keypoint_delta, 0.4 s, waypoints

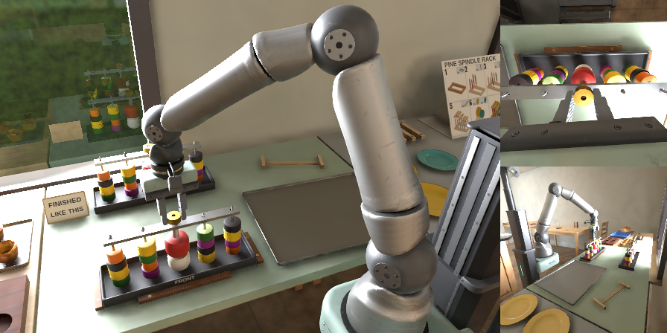R -165 554 669, -1 100 1, -90 0 -43, 31. Base. Camera 718, 0 53 85, 100 -1 0

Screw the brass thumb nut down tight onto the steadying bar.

R501500498496500459504500542 B500500500
